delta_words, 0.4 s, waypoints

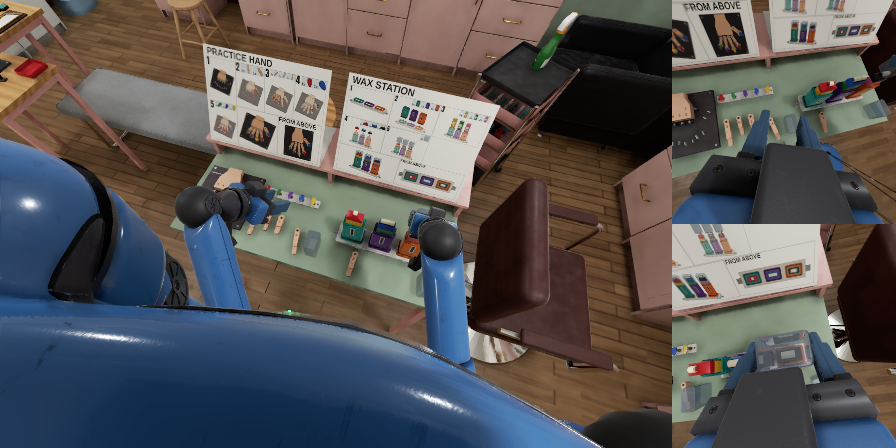R 241 669 351, 20 76 61, 95 0 -31, 69. L -144 600 369, 43 74 52, 77 0 -64, 40. Base. Camera 902, 0 89 45, 100 0 0

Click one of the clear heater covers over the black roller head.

R down 43 near 2 tipaway 0 close 9 L right 0 B500500500
